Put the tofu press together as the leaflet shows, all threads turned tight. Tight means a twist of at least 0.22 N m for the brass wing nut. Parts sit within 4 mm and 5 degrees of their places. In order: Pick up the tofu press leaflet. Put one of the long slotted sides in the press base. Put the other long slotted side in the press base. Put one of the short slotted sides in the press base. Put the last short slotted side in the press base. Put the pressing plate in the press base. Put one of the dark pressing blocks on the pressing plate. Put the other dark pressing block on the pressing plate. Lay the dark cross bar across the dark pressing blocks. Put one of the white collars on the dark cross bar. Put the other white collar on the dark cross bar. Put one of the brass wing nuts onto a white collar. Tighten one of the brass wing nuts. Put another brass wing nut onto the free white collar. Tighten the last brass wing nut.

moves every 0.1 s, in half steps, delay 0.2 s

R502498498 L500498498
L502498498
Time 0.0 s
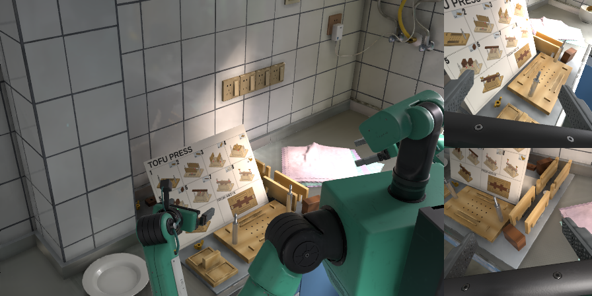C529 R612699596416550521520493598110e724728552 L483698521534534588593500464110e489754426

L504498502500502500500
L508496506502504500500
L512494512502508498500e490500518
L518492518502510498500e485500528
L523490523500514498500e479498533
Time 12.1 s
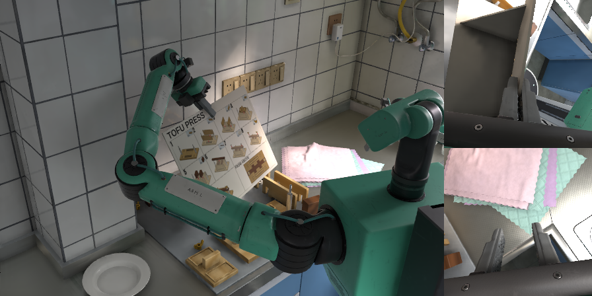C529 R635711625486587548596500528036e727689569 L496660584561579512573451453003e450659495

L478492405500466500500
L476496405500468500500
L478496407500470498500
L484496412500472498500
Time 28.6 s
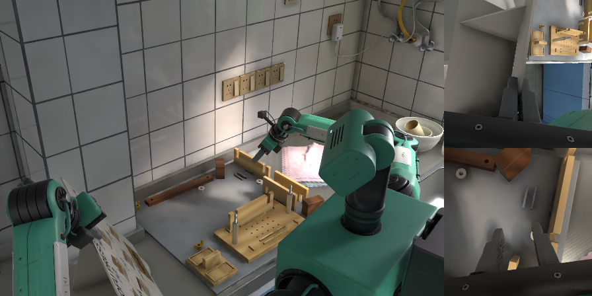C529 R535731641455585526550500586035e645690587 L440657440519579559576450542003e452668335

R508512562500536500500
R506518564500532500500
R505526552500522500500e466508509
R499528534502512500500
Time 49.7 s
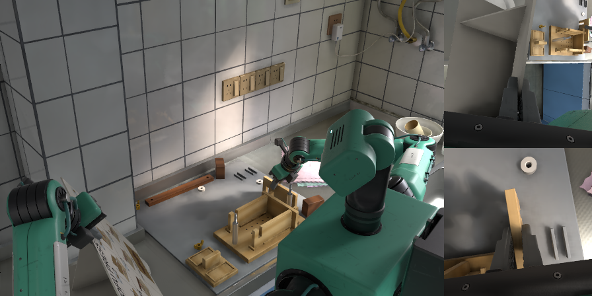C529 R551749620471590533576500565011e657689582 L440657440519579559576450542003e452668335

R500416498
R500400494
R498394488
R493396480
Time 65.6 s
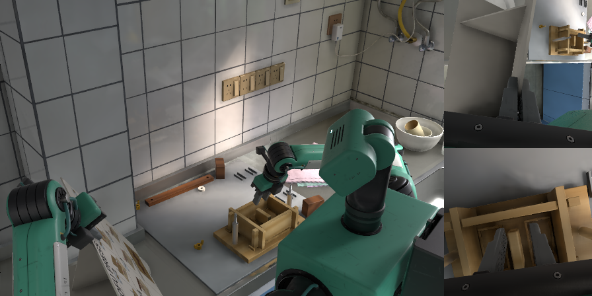C529 R533735581478593529578500563031e634697589 L440657439519579559576450542003e452668335

R459500601508526504504e456502509
R463506599508526504500e456504507
R463508599510524504506
R463506599510524504500
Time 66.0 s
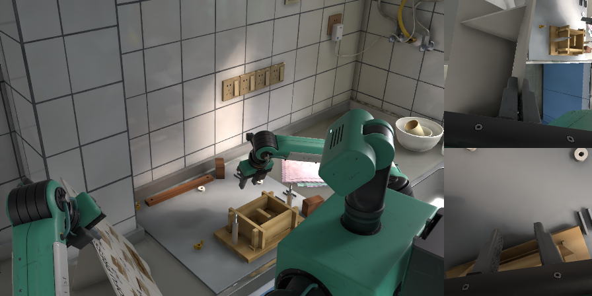C529 R524734602482591536588498548041e625699591 L440657439519579559576450542003e452668335

R461502601510526504505
R459500601510526504500
R459500601510526504504
R459500601508526504500
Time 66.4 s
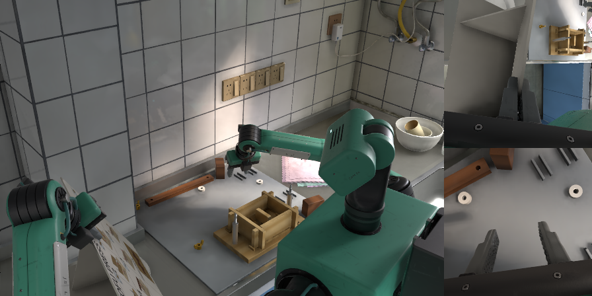C529 R516735623487589544595498532052e615700592 L440657439519579559576450542003e452668335

R461502597508524504500
R464508591508518504500
R472514575506512502500
R483522552
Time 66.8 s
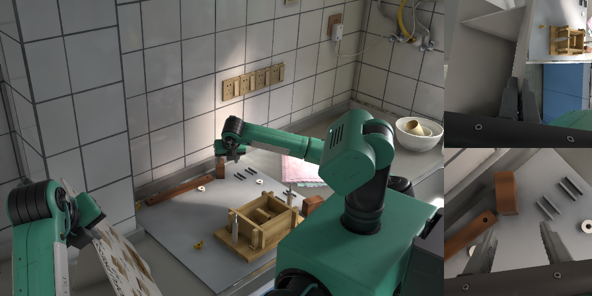C529 R508736642493586550599499516056e599701592 L440657439519579559576450542003e452668335

R493518528504502500500
R500510510
hold
R502498500500500502500
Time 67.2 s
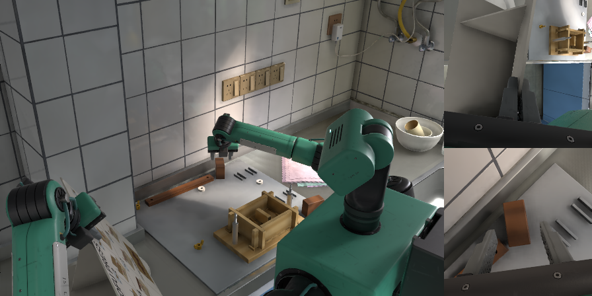C529 R502740656496585553600499509056e590700591 L440657439519579559576450542003e452668335

hold
hold
R500508506
R498518512
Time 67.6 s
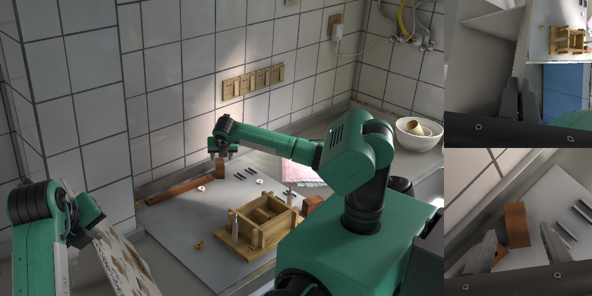C529 R502740657495584553600500508056e590701590 L440657439519579559576450542003e452668335

R498528516
R498528516
R500524514
R502516510
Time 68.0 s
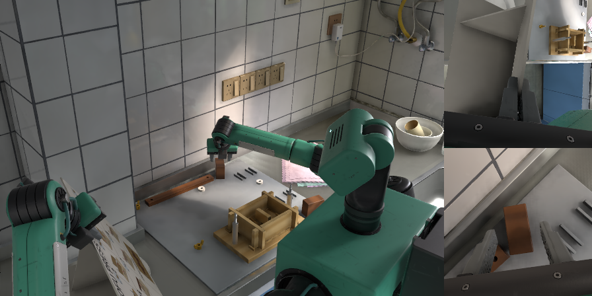C529 R501744659495585553600500508056e588702590 L440657439519579559576450542003e452668335

R504506506
hold
hold
R502498498500500500460
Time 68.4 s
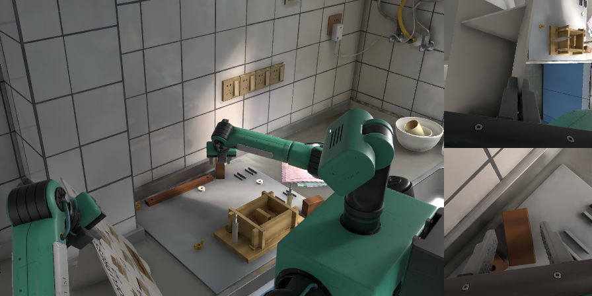C529 R501748661495584553600500508056e587703589 L440657439519579559576450542003e452668335

R502498498500500500460
R502498498500500500460
R502498500500500500467
hold
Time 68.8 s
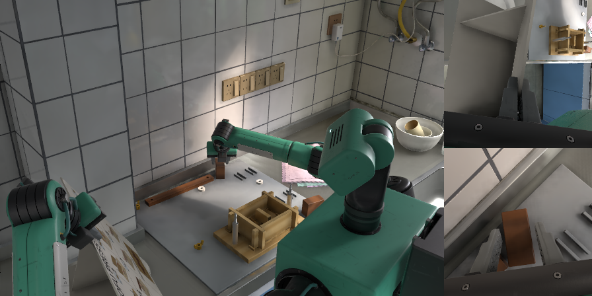C529 R501748661495584553600500508044e587703589 L440657439519579559576450542003e452668335

hold
R502496498
R502484498
R504468494
R511456476
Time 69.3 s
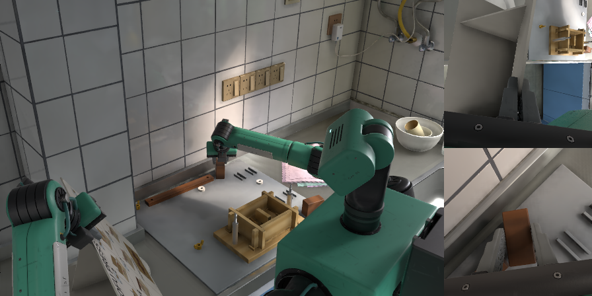C529 R501748661496584553600500509033e587703589 L440657439519579559576450542003e452668335

R517454452
R526458427500494500500
R530460411500486500500
R533464401500480500500
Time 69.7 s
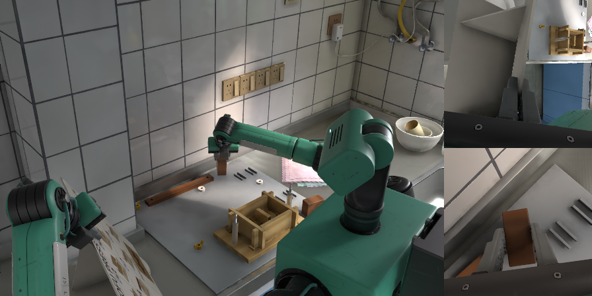C529 R503740656495584554600500509033e591701591 L440657439519579559576450542003e452668335

R531470399498478500500
R529472397498476500500
R527472395498476500500
R523472395500476500500
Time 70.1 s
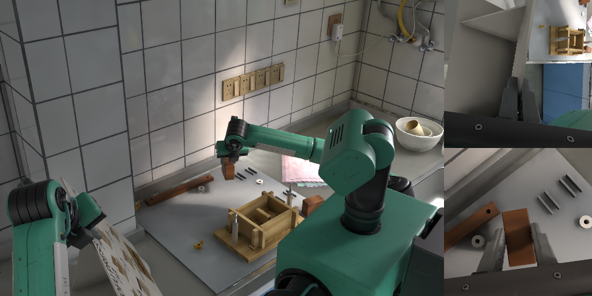C529 R509733637488584553598500521033e606701592 L440657439519579559576450542003e452668335

R519474392500474500500
R517476392500474498500e524490501
R517476392498476498500e518486502
R521472395498476500500e518490500
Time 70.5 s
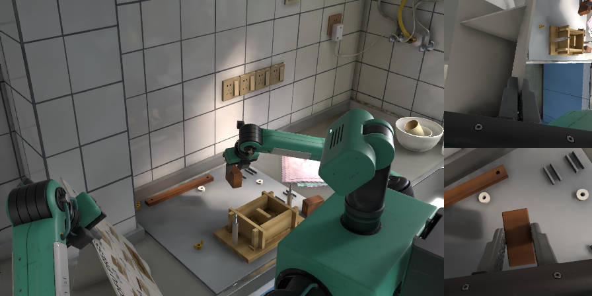C529 R513727612478584549592500540033e615700592 L440657439519579559576450542003e452668335

R531472397498476500500e522494499
R550470409500476500500e542488497
R570472424500476500500e566478494
R587476446500480500500e588468486
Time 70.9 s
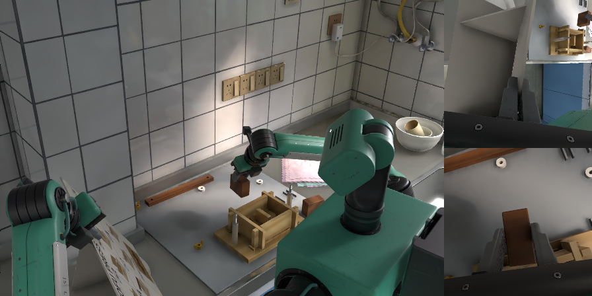C529 R518721591470584545583500555033e620697592 L440657439519579559576450542003e452668335

R595484467498486500500
R587506480
R568532486
R546558491500500498500
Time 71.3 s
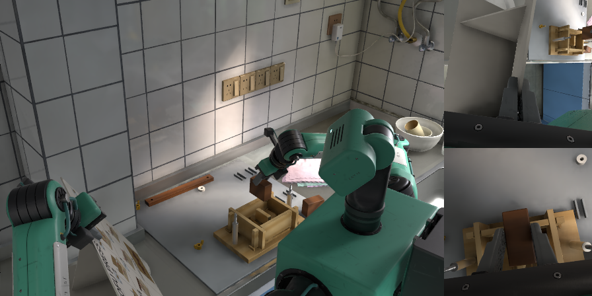C529 R534717581465584541576500564033e638691590 L440657439519579559576450542003e452668335

R528572495
R514566496
R506548500
R502524500
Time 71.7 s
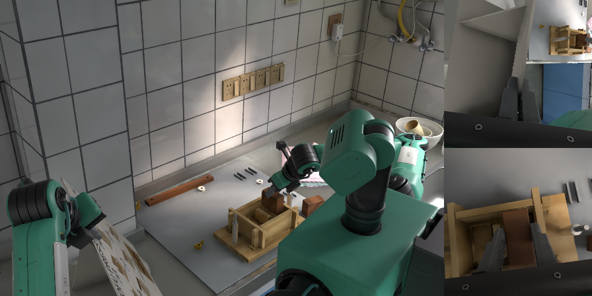C529 R544730579466585540576500565033e651689585 L440657439519579559576450542003e452668335

hold
hold
hold
hold
R502502500
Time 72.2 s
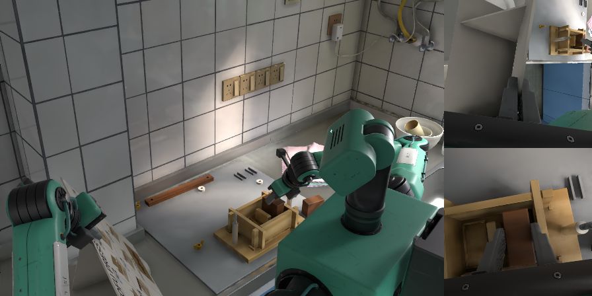C529 R544734579466585540576500565033e652690584 L440657439519579559576450542003e452668335

R502506500500500502500
R502510498
R502510498
R502508498
R502506500
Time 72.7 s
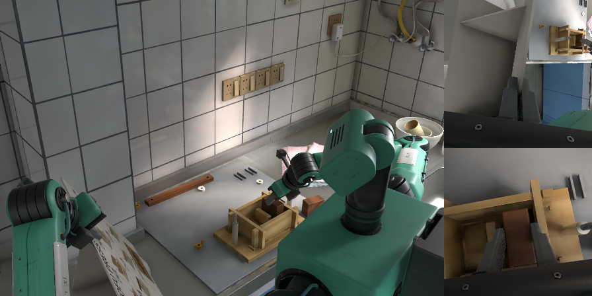C529 R544735579465585540576500565033e653690584 L440657439519579559576450542003e452668335

hold
hold
hold
R502500500502500500510
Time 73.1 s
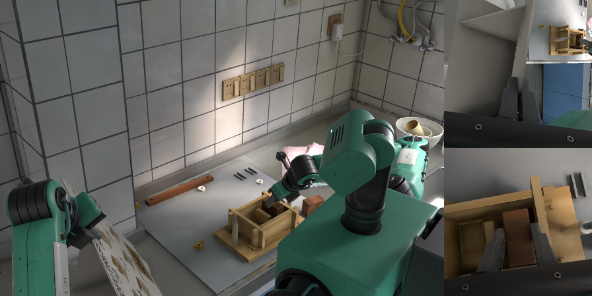C529 R544737579465585540576501565033e653691584 L440657439519579559576450542003e452668335

R502500500502500500507
R502500498500500500500
hold
R502488498
R502470500
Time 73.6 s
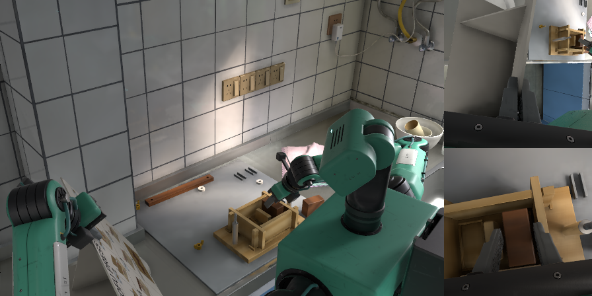C529 R544738579465584541576500565040e653691584 L440657439519579559576450542003e452668335

R506450504500498500500
R514440512500492500500
R521444523500482498500
R529462533500472498500
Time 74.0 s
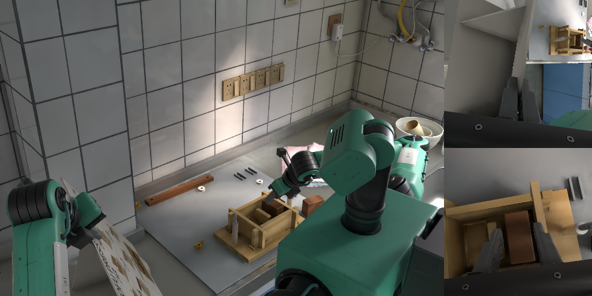C529 R545732580465584540576500565040e653689584 L440657439519579559576450542003e452668335

R531480535500464498500
R533490535498462496500
R533494531498462496503
R535498527500462496500
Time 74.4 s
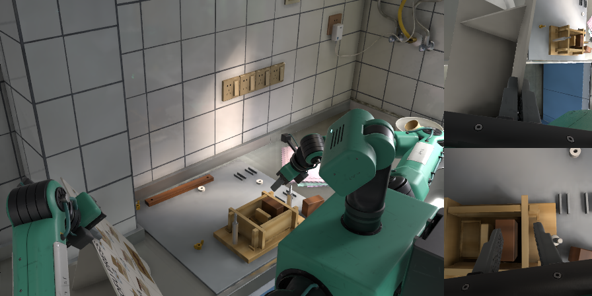C529 R549724585460585535565499576040e664679578 L440657439519579559576450542003e452668335

R542500519500462498500
R546502509500462496500
R548506501500460496505e533470465
R548510499500460496500e531476467
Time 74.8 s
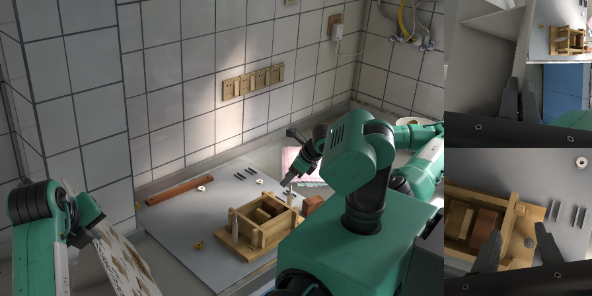C529 R557724591454587520539499592043e674670570 L440657440519579559576450542003e452668335

R548514499500462496503
R546516503500462498500
R544518507498460498503
R544518511498460496500
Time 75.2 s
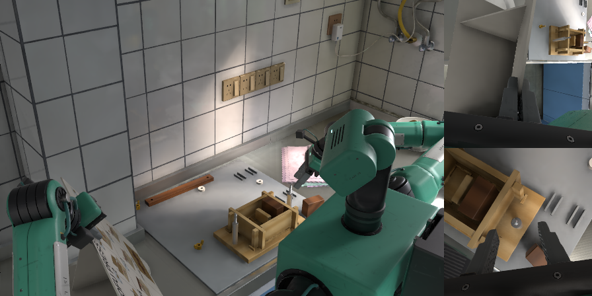C529 R566726592453588507512498599051e681664563 L440657439519579559576450542003e452668335

R542520513500460496500
R542522513500462496500
R542524515500462496500
R546530517500462496500
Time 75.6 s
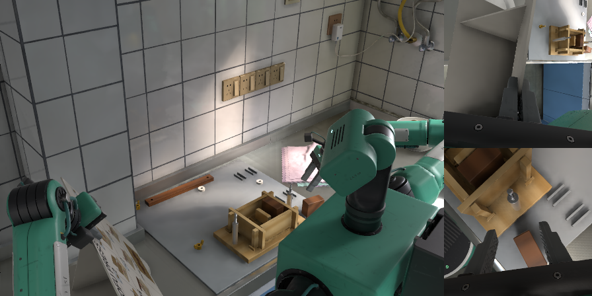C529 R574729593454589494487500599054e683662560 L440657440519579559576450542003e452668335

R540534515500468496503
R530538511500480498500
R516532506
R508516500
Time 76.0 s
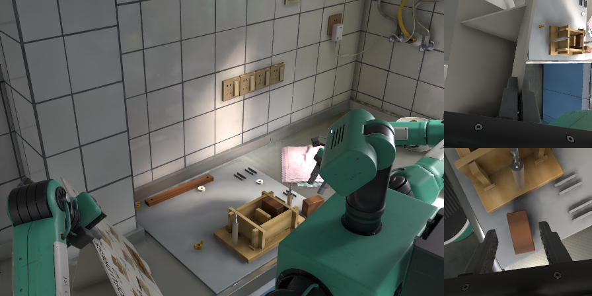C529 R584736597460590481459501591055e683663561 L440657440519579559576450542003e452668335

hold
hold
hold
hold
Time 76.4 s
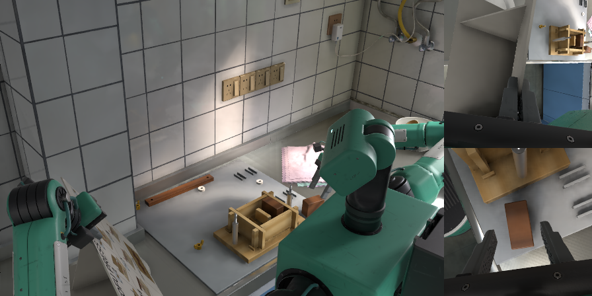C529 R586741598461590480456501590057e682663561 L440657440519579559576450542003e452668335

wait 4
R500498498
hold
hold
hold
R496508498500498500500
R492518496
R488526496
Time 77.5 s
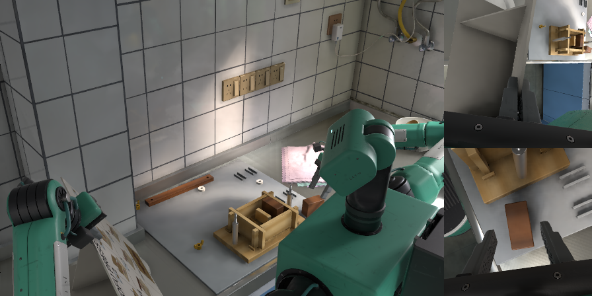C529 R585740598461590480456501590057e682663561 L440657440519579559576450542003e452668335

R488526494
R490522494
R494516494
R498508496
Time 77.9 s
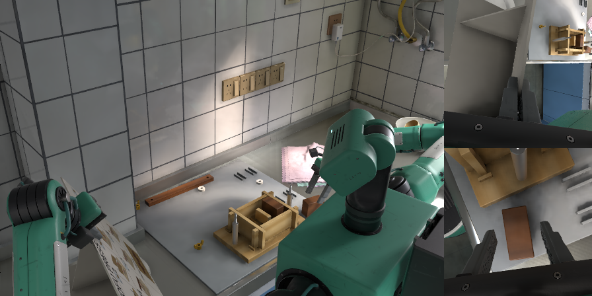C529 R583746597461590480455501589057e680665564 L440657440519579559576450542003e452668335

R500502498
hold
R500498500500500500460
R500498500500500500460
R502498498500500500460
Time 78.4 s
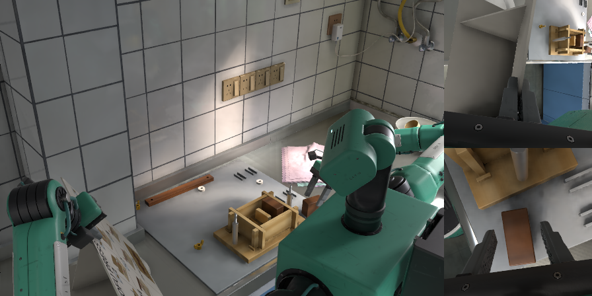C529 R582748597461590480455501590057e679666565 L440657440519579559576450542003e452668335

R502498498500500500467
hold
hold
hold
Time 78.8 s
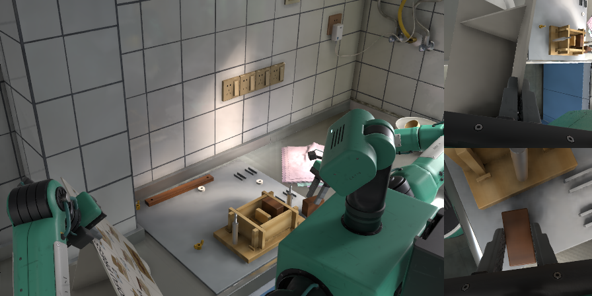C529 R582748597461590479455501590033e679666565 L440657440519579559576450542003e452668335

hold
R502490498
R502476498
R500452500500504500500
R500426498500508500500
R498410498500518500500e519490478
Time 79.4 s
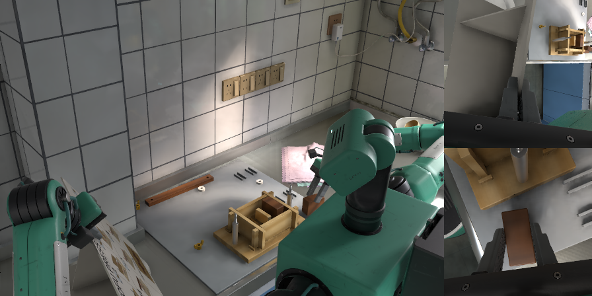C529 R582745597461590479456501590033e680666564 L440657440519579559576450542003e452668335

R492406494500528500500
R484410492500534500500
R478416487500536500500
R468426483500536502500
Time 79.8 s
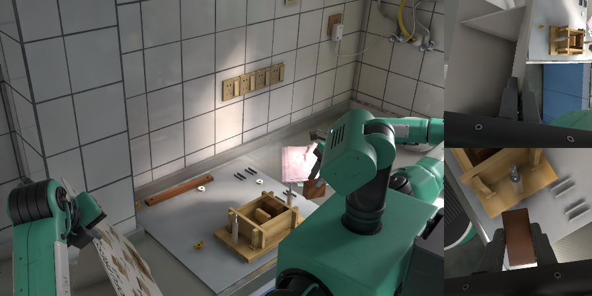C529 R581729597459590485467501594033e683663560 L440657440519579559576450542003e452668335

R457436477500536502500
R445450471500536500500
R437466466500538500500
R433480464500538502500
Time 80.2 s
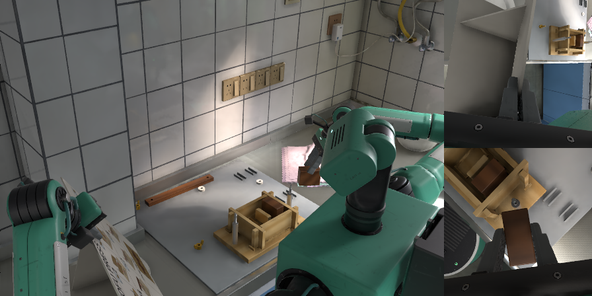C529 R573712593457590497496501600033e684662559 L440657439519579559576450542003e452668335

R431488462500538502500
R429496460500536500500
R429500460500536500500
R433508460498538502500
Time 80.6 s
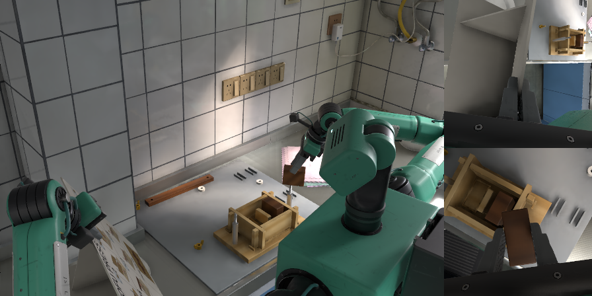C529 R560709586457590508519500598033e675669569 L440657440519579559576450542003e452668335

R437520460498538502500
R441532458500536500500e399560551
R445538459500536500500
R447540459500538500500
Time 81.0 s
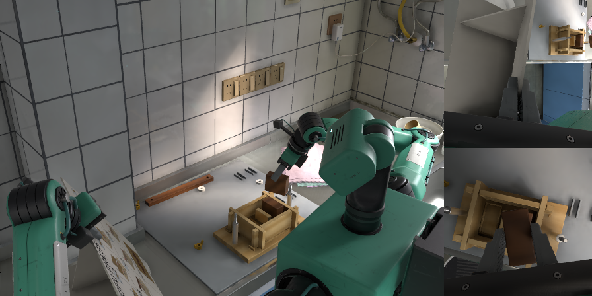C529 R544712577461590520547501588033e657683583 L440657440519579559576450542003e452668335

R447546457500538500500
R453554463500532500500
R463566471500526500500
R478564481500518500500
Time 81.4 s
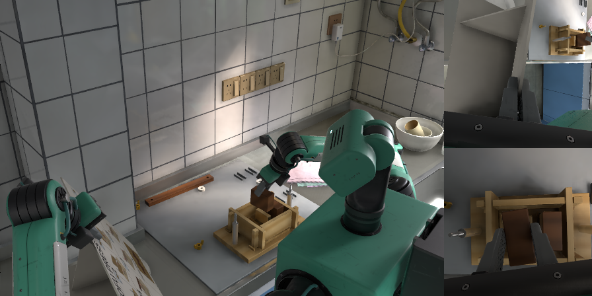C529 R533721569468590530568500573033e634695590 L440657439519579559576450542003e452668335

R492552492
R500530498
R504514498
hold
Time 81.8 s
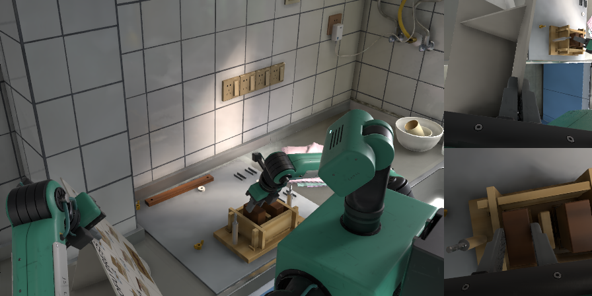C529 R528734566472590533576500565033e623704590 L440657439519579559576450542003e452668335

R502498500
hold
hold
hold
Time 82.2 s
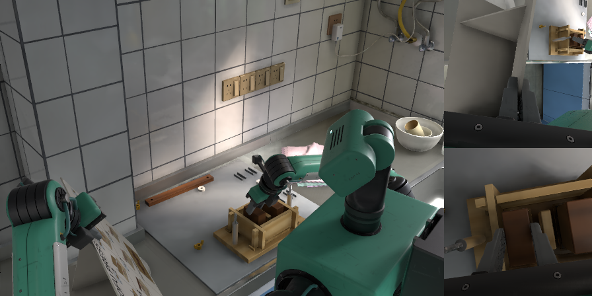C529 R528735566472590533576500565033e624705590 L440657439519579559576450542003e452668335

R504498500
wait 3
R502504500
R502508500500502502500
R502510500
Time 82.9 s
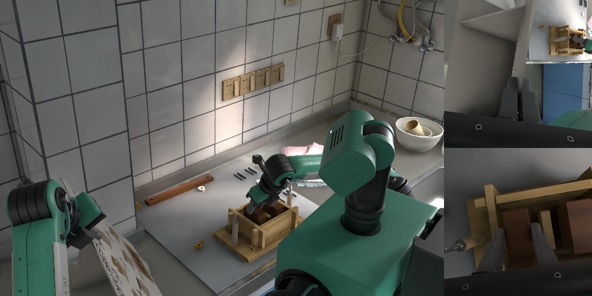C529 R528735566472590533576500566033e624705590 L440657439519579559576450542003e452668335

R504510500
R504510500
R502506500
hold
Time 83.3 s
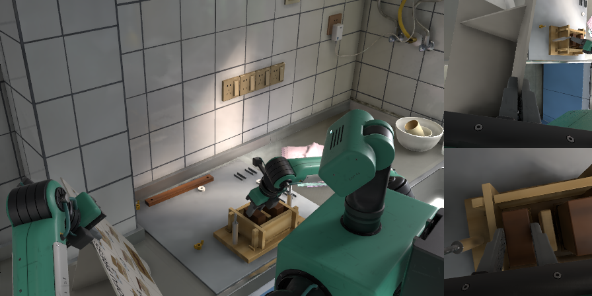C529 R528737566471590533576500565033e625706589 L440657439519579559576450542003e452668335

R502500500
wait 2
R502502500500500500510
R502502500500500500507
hold
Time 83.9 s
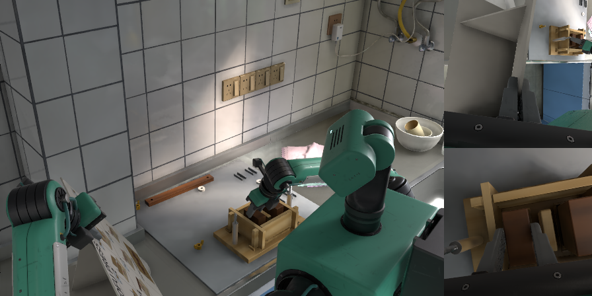C529 R528738566472590533576500565033e625706589 L440657439519579559576450542003e452668335

hold
R504490496
R508474490
R508464492
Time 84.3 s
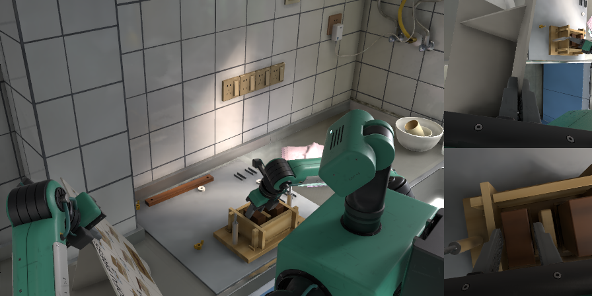C529 R528738566472590533576500565040e625706589 L440657439519579559576450542003e452668335

R502464500
R485472520500496500500
R465480543500488500500
R452492557500478500500
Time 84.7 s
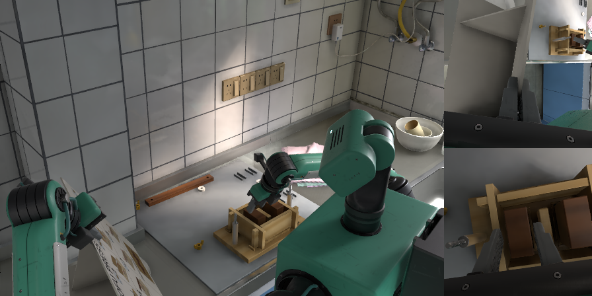C529 R529731565472590533576500565040e624704590 L440657439519579559576450542003e452668335

R450500559502470502500
R453504555504464502500
R457506551504462502500
R457508547502462502500
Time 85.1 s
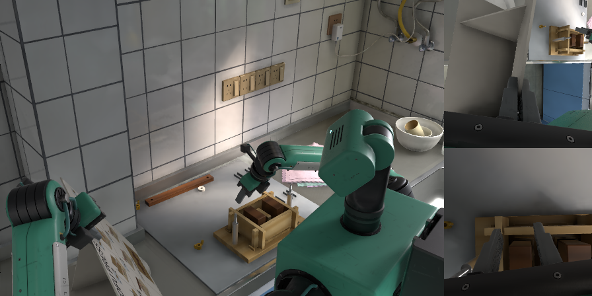C529 R519730577466590528564500577040e623703591 L440657439519579559576450542003e452668335

R457508547502464502500
R457508547502464502504e484498502
R457510547504464502500e482496504
R459510547504462502500
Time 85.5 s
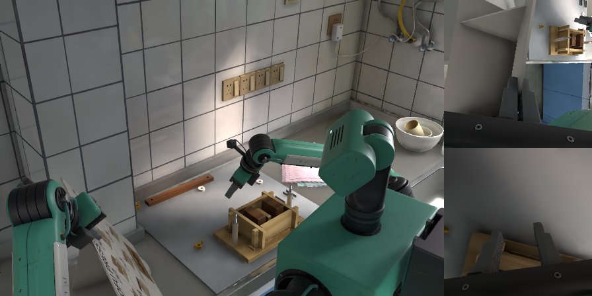C529 R509732587459589519541499591041e622703591 L440657439519579559576450542003e452668335

R459508547504462502500
R459508547502464502504
R459512545502464500500
R457512545504462502500
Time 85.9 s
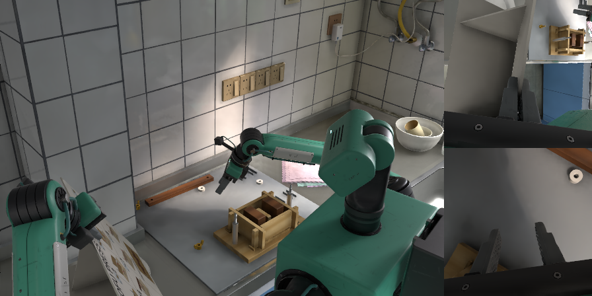C529 R501735596455589511518498598044e617702591 L440657439519579559576450542003e452668335

R459514545504462502500
R461514545504464502504
R461514545504464502500
R461512547504464502500
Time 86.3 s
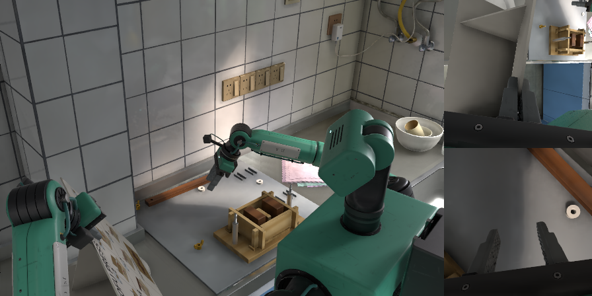C529 R491738607453588498488496599052e608704591 L440657439519579559576450542003e452668335

R463512547502464500500
R463514545502462500500
R461514545504462502500
R461518547504466502503
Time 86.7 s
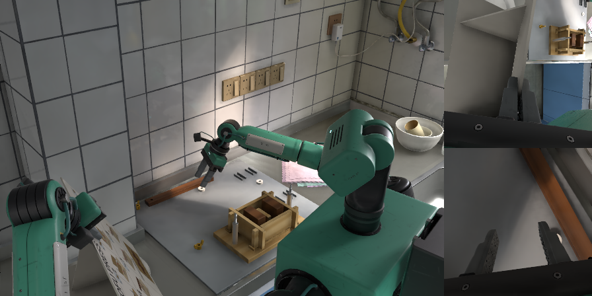C529 R482741617455588487463495593052e595704591 L440657439519579559576450542003e452668335

R459524551504472502500
R461528545504478500500
R471530529502488500500
R484526516502496500500
